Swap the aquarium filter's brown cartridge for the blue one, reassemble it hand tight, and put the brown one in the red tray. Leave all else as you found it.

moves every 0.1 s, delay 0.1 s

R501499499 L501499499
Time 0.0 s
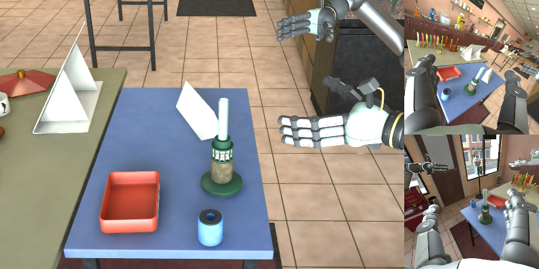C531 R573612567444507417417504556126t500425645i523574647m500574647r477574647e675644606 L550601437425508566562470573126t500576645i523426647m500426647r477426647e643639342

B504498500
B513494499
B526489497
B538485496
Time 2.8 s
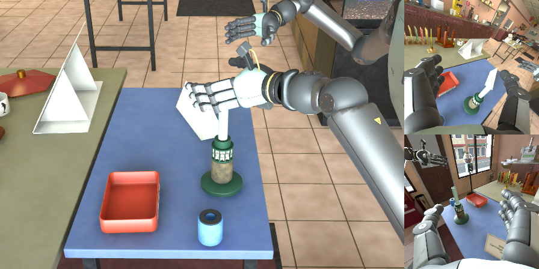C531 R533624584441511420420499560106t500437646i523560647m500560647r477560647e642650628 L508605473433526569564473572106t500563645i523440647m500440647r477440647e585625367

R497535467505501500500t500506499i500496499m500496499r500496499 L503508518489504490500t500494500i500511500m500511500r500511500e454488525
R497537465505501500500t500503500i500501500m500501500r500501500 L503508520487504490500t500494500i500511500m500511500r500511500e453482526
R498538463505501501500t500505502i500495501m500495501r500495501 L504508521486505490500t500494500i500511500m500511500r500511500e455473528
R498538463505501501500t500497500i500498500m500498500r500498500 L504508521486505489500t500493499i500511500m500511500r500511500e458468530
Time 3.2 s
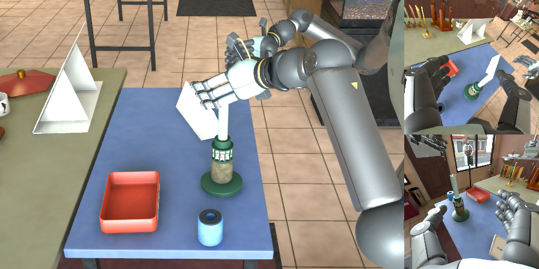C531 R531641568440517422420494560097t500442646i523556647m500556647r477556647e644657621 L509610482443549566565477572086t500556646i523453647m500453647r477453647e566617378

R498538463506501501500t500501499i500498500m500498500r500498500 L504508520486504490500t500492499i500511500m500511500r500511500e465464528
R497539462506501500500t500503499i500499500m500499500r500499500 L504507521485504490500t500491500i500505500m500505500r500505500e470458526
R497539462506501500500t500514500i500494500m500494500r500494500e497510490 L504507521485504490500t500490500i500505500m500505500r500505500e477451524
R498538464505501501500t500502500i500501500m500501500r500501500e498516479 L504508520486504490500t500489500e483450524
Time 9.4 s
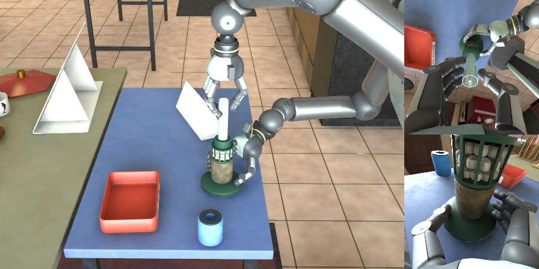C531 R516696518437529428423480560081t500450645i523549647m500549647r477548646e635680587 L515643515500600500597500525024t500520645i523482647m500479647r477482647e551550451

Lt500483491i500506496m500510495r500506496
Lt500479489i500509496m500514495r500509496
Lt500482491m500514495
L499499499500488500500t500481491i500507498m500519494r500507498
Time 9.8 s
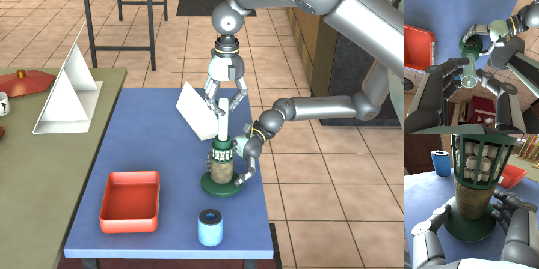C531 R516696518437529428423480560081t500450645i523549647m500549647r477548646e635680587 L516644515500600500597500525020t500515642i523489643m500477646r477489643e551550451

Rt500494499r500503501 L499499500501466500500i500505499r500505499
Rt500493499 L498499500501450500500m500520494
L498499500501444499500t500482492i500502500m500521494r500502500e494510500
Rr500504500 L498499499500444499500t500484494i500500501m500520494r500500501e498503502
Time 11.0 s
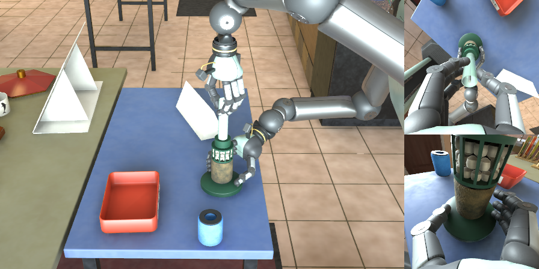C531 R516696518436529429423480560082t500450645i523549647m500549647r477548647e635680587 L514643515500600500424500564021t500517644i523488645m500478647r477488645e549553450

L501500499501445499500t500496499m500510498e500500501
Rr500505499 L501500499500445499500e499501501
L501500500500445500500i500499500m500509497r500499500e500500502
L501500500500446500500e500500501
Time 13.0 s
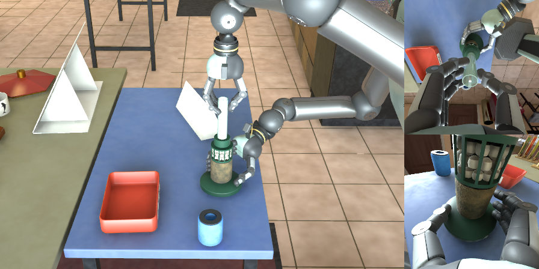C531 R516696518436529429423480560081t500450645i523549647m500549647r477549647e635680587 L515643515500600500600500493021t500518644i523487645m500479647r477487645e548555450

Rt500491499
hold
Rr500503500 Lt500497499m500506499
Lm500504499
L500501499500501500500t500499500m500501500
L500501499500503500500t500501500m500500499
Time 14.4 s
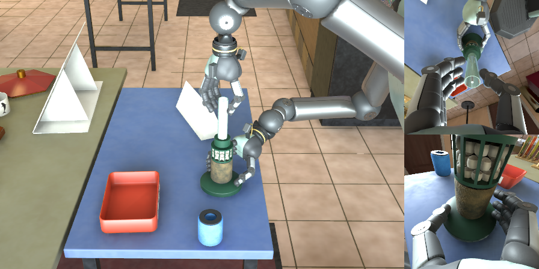C531 R516696518436529428423480560082t500449645i523549647m500549647r477549646e635680587 L514643515501600500564499423033t500526645i523478646m500475647r477478646e552549452

L501499499500553501500t500499500
L500499500500553500500t500499500i500499500r500499500e510489507
L500500500500552500500
Rt500492499 L501500499500552500500
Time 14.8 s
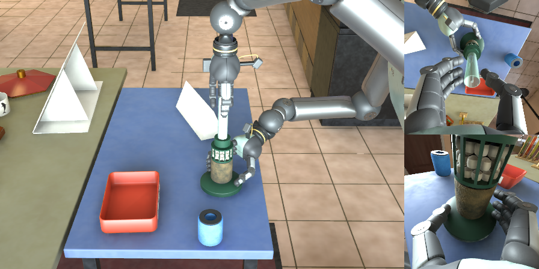C531 R516696518436529428423480560082t500449645i523549647m500549647r477549646e635680587 L514643515500600500489500401034t500526645i523476647m500475647r477476647e556544454

L501500499500552500500e503497503
L500499499500551501500e499501501
L500500499500551501500e497502500
L500500499499552500500e500500502
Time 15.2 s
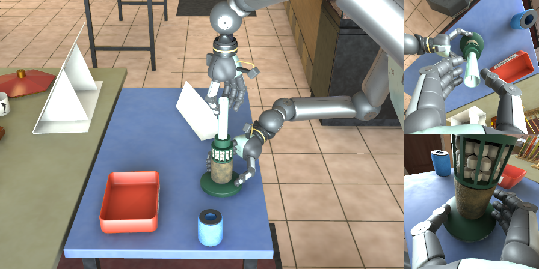C531 R516696518437529428423480560082t500449645i523549647m500549647r477548646e635680587 L514643515500600500422500437034t500526645i523476646m500475647r477476646e557543454

Rt500493499 L500500499499553500500e501500503
L500499500500553500500e500501501
L500499499500553500500e498502499
L500500499500552501500
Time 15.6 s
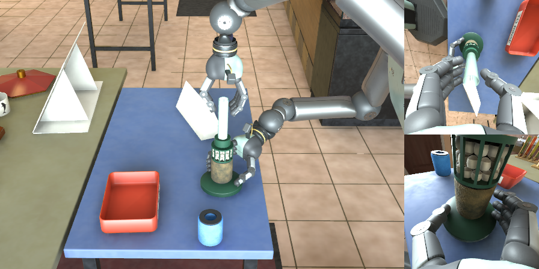C531 R516696518436529428423480560082t500449645i523549647m500549647r477548646e635680587 L514643515500600500400500502034t500526645i523476646m500475647r477476646e557543455

Rt500494500 L500500499500553501500e501499501
Rr500504501 L501499499500553500500e498502500
L501500499500552500500e498502500
Rt500494500 L500500500500552501500e499501501
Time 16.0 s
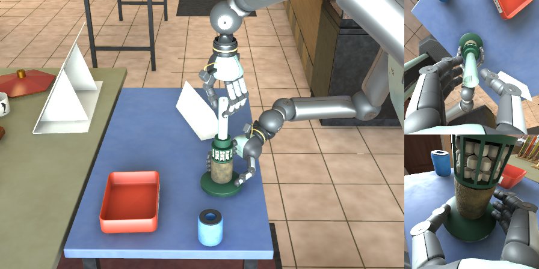C531 R516696518436529428423480560082t500449645i523549647m500549647r477549647e635680587 L514643515500600500431500572034t500526645i523476646m500475647r477476646e557543455

L500500499500553501500e499502501
L500500499499553500500e500501502
Rt500495500 L500499499499553500500e500500502
Rr500503500 L500499500500553500500e499501500
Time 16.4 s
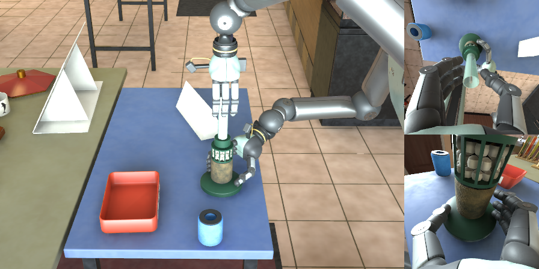C531 R516696518437529428423480560082t500449645i523549647m500549647r477549647e635680587 L514643515500600500513500599034t500526645i523476646m500475647r477476646e557543455

Rr500503499 L501500499500552500500e499502499
L501500499500552500500e501499501
L500499499500552501500
L500500499500551501500t500498500i500501500m500502500r500501500
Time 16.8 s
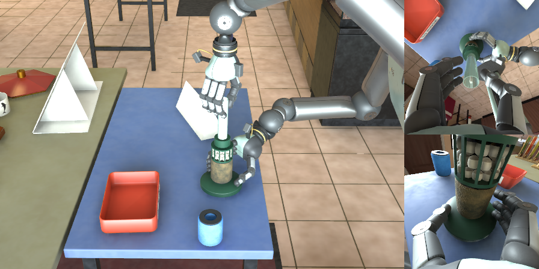C531 R516696518437529428423480560081t500450645i523549647m500549647r477549647e635680587 L514643515500600500579500561034t500526645i523476646m500475647r477476646e558541456

L501500499500540500500t500495500i500505500m500506500r500505500
L501499500500524500500
L500500499500512500500t500495500i500505500m500506500r500505500
Lt500495500i500505500m500505500r500505500
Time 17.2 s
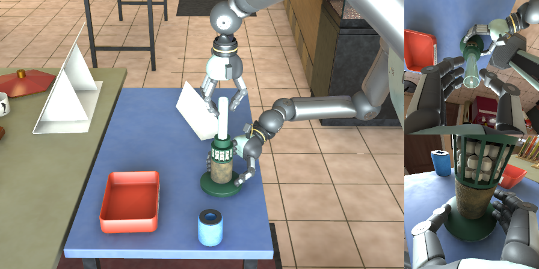C531 R516696518437529428423480560081t500450645i523549647m500549647r477549646e635680587 L514643515500600500599500516026t500523645i523479646m500479647r477479646e561539457

Rr500502500 Lt500499500i500501500m500502499r500501500
L500499499500496500500t500495498i500501499m500503498r500501499
L500499499500477500500t500492497i500502499m500505498r500502499
L500500500500456500500t500490496i500503499m500506498r500503499
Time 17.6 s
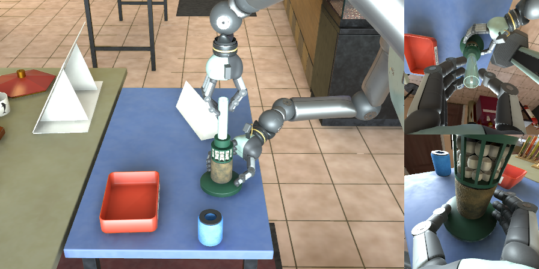C531 R516696518437529428423480560081t500450645i523549647m500549647r477549646e635680587 L514643515500600500599500515023t500521645i523482646m500480647r477482646e561539458

Rt500495499 L500499500501446500500t500490497i500504499m500508498r500504499
L500499499501446500500
L500499499500445499500
Rr500501500 L500499499500446499500m500510498
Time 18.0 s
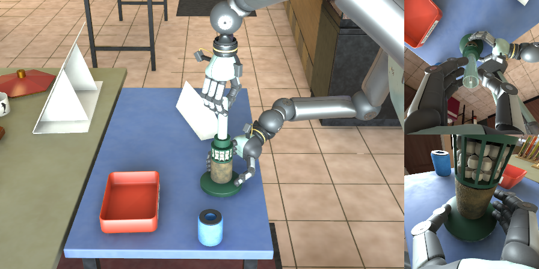C531 R516696518437529428423480560081t500450645i523549647m500549647r477549646e635680587 L514643515500600500563500577021t500519644i523486645m500480647r477486645e556544454

L500499499500445500500i500501500m500510497r500501500
L501499499500444500500m500511497
L501500499501445500500
L501499499501445500500
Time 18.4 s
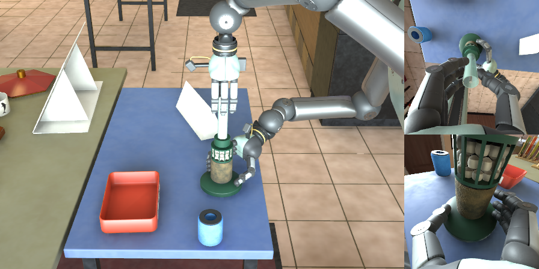C531 R516696518437529428423480560081t500450644i523549647m500549647r477549646e635680587 L514643515500600500487500599021t500518644i523487645m500480647r477487645e552549452

Rt500495500 L501499499500446500500
Rr500501501 L501500499500445499500e498505501
L500500499501445499500e501500501
L501499500501445500500e501499501
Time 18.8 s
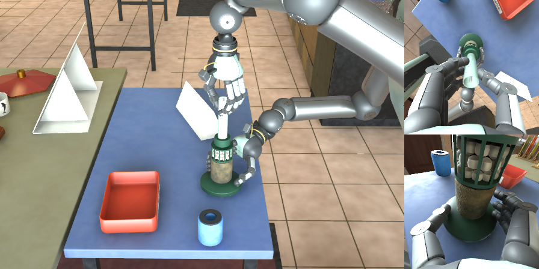C531 R516696518437529428423480560081t500450645i523549647m500549647r477549647e635680587 L514643515500600500412500548021t500519644i523487645m500480647r477487645e549553450

L501499500500445500500e500500501
L500500500500446500500e499501501
Rr500501500 L500499500501445500500e500500501
L501499500501444500500e500500500
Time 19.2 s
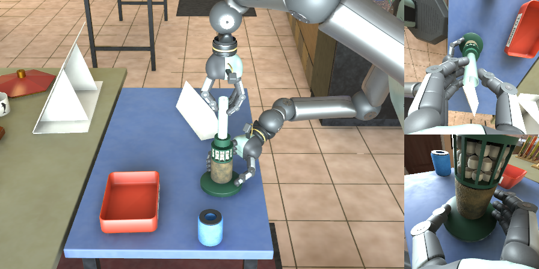C531 R516696518437529428423480560081t500450645i523549647m500549647r477549647e635680587 L514643515500600500402500479021t500519644i523487645m500480647r477487645e549553450

L500499500500445500500e500501501
Rt500495501 L500500500500445500500e500500502
L500500500501445500500e500500501
L500499500501446500500e501499501
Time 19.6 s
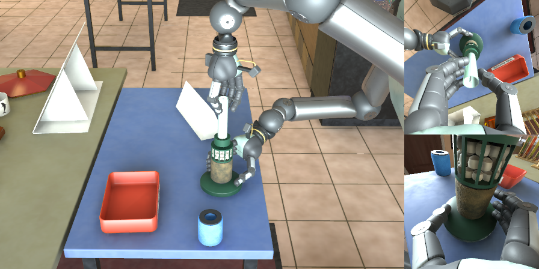C531 R516696518437529429423480560081t500450645i523549647m500549647r477549647e635680587 L514643515500600499451500413021t500519644i523487645m500480647r477487645e549553450

L500499500501445500500e500501501
Rr500500499 L500499500500445500500e500501501
L500499500500445500500e500500501
Rt500494499 L500498500501445500500e500499501
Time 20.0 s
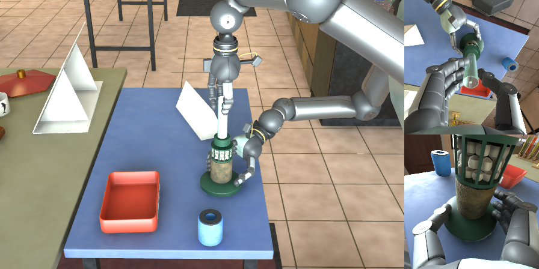C531 R516696518437529428423480560081t500451646i523549647m500549647r477549647e634680587 L515643515500600500530500405021t500519645i523487645m500480647r477487645e549553450

L500497499501446500500e500500500
Rr500499501 L500497499501446500500e499502500
L500497499500455500500
L500496499500467500500
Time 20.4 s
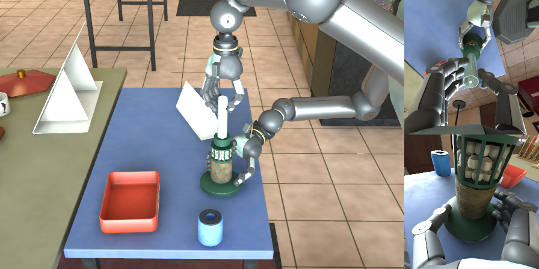C531 R516696518437529428423480560081t500450645i523549647m500549647r477549646e634680587 L515642515500600500593500464021t500519645i523487645m500480647r477487645e549554450

Rt500494499 L500496499500481500500
Rt500494499 Lt500490497i500501500r500501500
hold
hold
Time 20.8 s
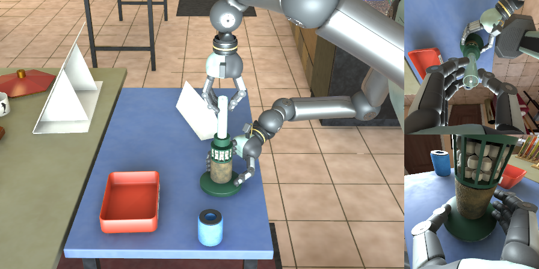C531 R516696518436529429423480560081t500450645i523549647m500549647r477549647e635680587 L514642515500600500599500487021t500519645i523487645m500480647r477487645e548555450

L500498499500502500500t500495498m500505498
L500498499500503500500t500501500i500499500m500501500r500499500
Lm500499500
L500498499500504500500t500501500i500498500r500498500
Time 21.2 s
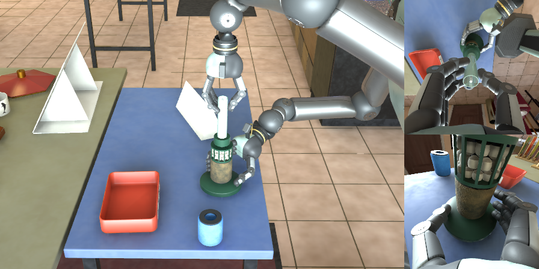C531 R516696518436529429423480560081t500450645i523549647m500549647r477549647e635680587 L514642515500600500599500485022t500520645i523488645m500480648r477488645e548555450

L501500499500522500500i500498500m500499499r500498500e504494502
L500501499500541500500t500501499i500497500m500498499r500497500
L500502499500551500500t500504499i500494500m500495500r500494500
L500502499500553500500t500506499i500492501m500496500r500492501e508489506
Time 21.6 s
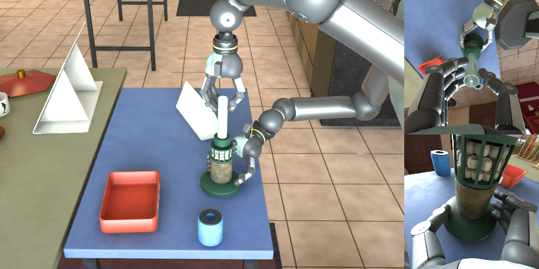C531 R516696518436529429423480560081t500450645i523549647m500549647r477549647e635680587 L514642515500600500584500445026t500522645i523485645m500478647r477485645e550552451

L500502499499554500500t500506499i500492501r500492501
L500500499500555500500t500503499
L501500499500556500500t500501500i500497501r500497501e509488506
L501500499500555500500t500499501
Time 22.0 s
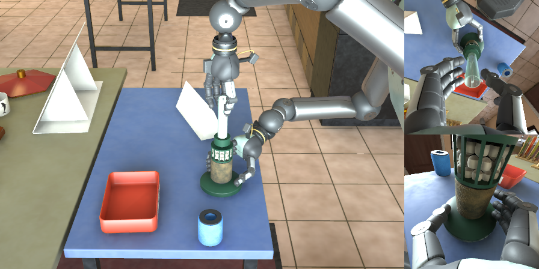C531 R516696518436529429423480560081t500450645i523549647m500549647r477549647e635680587 L514642515500600500517500402035t500527644i523477646m500475647r477477646e554546453

L500499500500555501500m500501500
Rt500495500 L500500499500554501500
L500500499500556500500t500499500e503497503
L500499499499554500500e499501502
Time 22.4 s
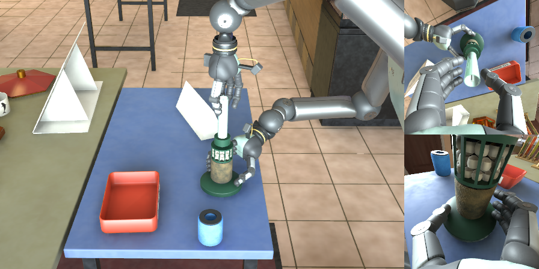C531 R516696518436529428423480560082t500450645i523549647m500549647r477548647e635680587 L514642515500600500447500415034t500527645i523476647m500475647r477476646e557543455

L500500499500554500500e499501501
L501500500500555500500e501500501
L501499499500555501500e501500501
L500499499500554501500e501500501
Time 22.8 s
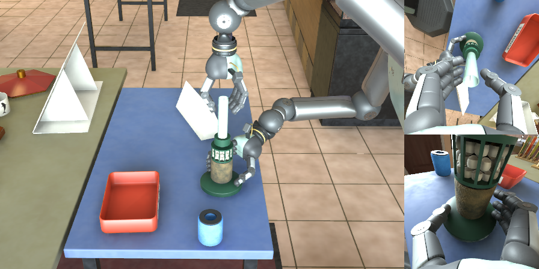C531 R516696518436529428423480560082t500449645i523549647m500549647r477548647e635680587 L514643515500600500402500482033t500526645i523476647m500476647r477476647e557543455

Rt500496500 L500500499500554500500e499501501
L500500499499555500500e498502501
L500500499500556501500e499501501
L501500500500554501500e500500501
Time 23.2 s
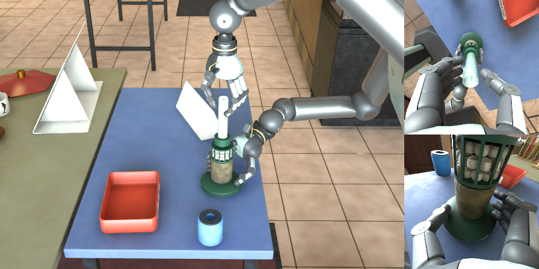C531 R516696518437529428423480560082t500450645i523549647m500549647r477548647e635680587 L514642515500600500420500560033t500526645i523476647m500476647r477476647e557543455

L501499499500555500500e499501501
L500499499500556500500e499502501
L500500499500556500500e500501501
L500500499500555501500e500500501
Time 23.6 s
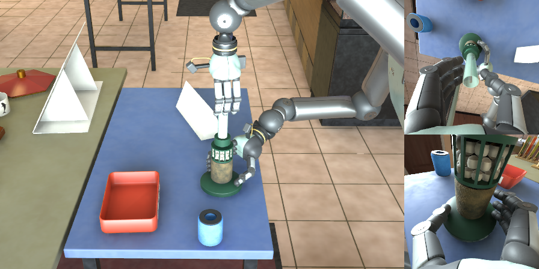C531 R516696518437529428423480560081t500450645i523549647m500549647r477548647e635680587 L514642515500600500500500600033t500526645i523476647m500476647r477476647e558542455

Rt500496500 L501500499500555501500e499501501
Rr500501501 L501499499499554500500e500500502
L500500500499555500500e501499503
L500500500500553500500t500498500i500502500m500503500r500502500
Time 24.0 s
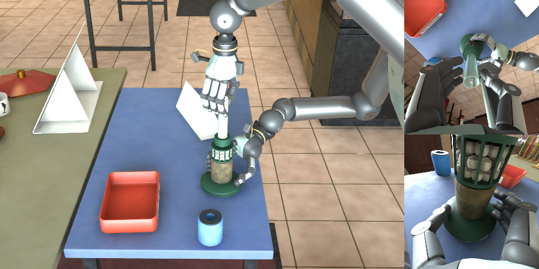C531 R516696518437529428423480560081t500450645i523549647m500549647r477549647e635680587 L514642515500600500573500568033t500526645i523476647m500476647r477476647e558542456

L500500499500544500500t500495500i500505500m500506500r500505500
L500499499500532500500t500495500
Rt500496500r500500499 L501499499500518500500t500495500i500505500m500506500r500505500
Lt500495500i500505500r500505500
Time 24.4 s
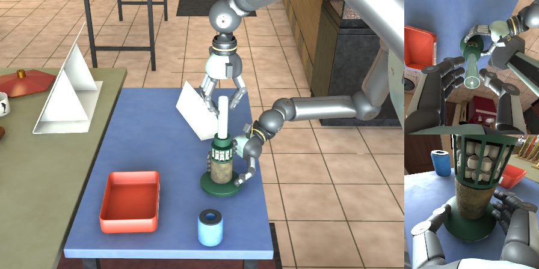C531 R516696518436529429423480560081t500450645i523549647m500549647r477549647e635680587 L514642515500600500599500515024t500522645i523480647m500480647r477480647e561539457

L500500499t500496499i500501500m500503499r500501500
L500500499500496500500t500493497i500502499m500505498r500502499
L500500499500477500500t500490496i500503498m500507497r500503498
Rt500496500 L500500499501456500500
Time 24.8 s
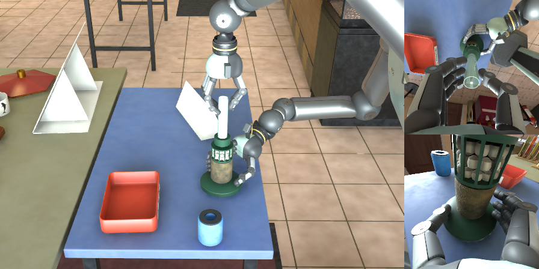C531 R516696518437529428423480560081t500450645i523549647m500549647r477549646e634680587 L514642515500600500598500520022t500520645i523483646m500481647r477483646e560540457

L500499499501446500500t500490496i500503499m500509497r500503499
L500499499500445500500t500491497
Rr500500501 L500499499500445500500
L500499499500445500500
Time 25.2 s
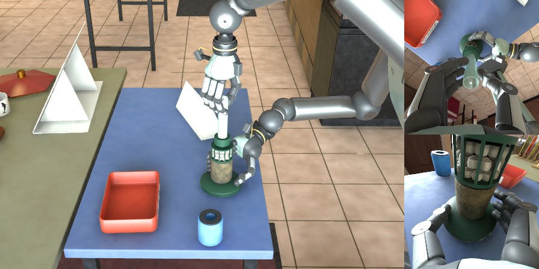C531 R516696518437529428423480560081t500450645i523549647m500549647r477549646e635680587 L514642515500600500563500577021t500519644i523486645m500481647r477486645e556544454

L500499499501445499500m500510497
L501499499501445499500
L501499499500446500500
L501499500500445500500
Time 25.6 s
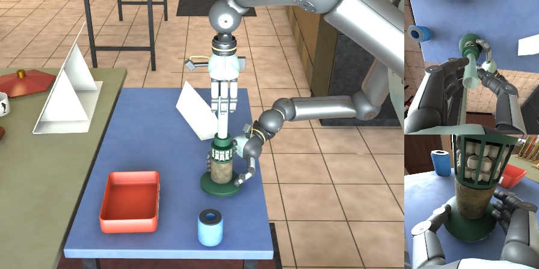C531 R516696518437529428423480560081t500450645i523549647m500549647r477549647e635680587 L514642515500600500485500599021t500519644i523487645m500480647r477486645e551550451

L501499500501445500500e496507499
L501499500501444500500e499503500
L501499500500445500500e501499502
L501499501501446499500e500500502
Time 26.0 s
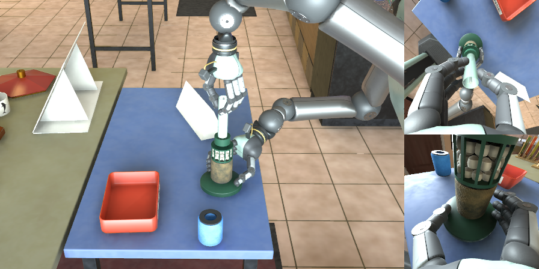C531 R516696518437529428423480560081t500450645i523549647m500549647r477549647e635680587 L514642515500600500417500555021t500519644i523487645m500480647r477487645e549553450

L501499501501445500500e500500501
L500499500501447500500e501499502
L500499501501446500500e500500502
L500499501500445500500e500500502
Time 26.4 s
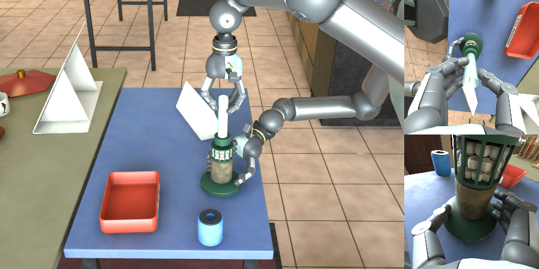C531 R516696518437529428423480560081t500450645i523549647m500549647r477549647e635680587 L514642514500600500406500467021t500519644i523487645m500480647r477487645e549553450

L500499501500445500500e500500502
Rr500499500 L500499501501445500500e500500501
L499499501501446500500e501499501
L499499501501445500500e500500502
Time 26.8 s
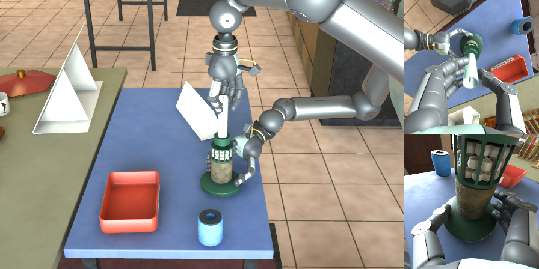C531 R516696518436529429423480560081t500450645i523549647m500549647r477549647e635680587 L515642514501600500460500408021t500519644i523487645m500480647r477487645e549553450

Rt500495499 L499499501500445500500e501499502
Rr500499500 L499499501500444500500e500500502
L499499501500446501500e500500501
L499498500500445501500e501499501
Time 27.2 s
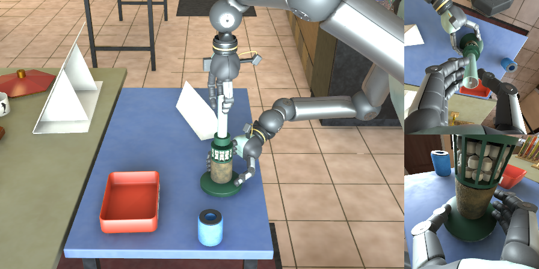C531 R516696518436529429423480560081t500450645i523549647m500549647r477549647e634680587 L515642515501600500541499409021t500519644i523487645m500480647r477487645e549553450

L499497500501445500500e500500500
L498497500501446500500
L498496499500456500500
L499496499500467500500e500501501
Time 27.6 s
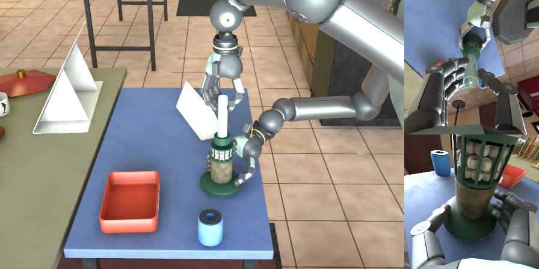C531 R516696518436529429423480560081t500450644i523549647m500549647r477549646e635680587 L515642515501600500594499465021t500519645i523487645m500481647r477487645e548555450

L499496499500482501500e503495501
Rt500496500 L500496499500494501500
hold
Li500501500m500511497r500501500
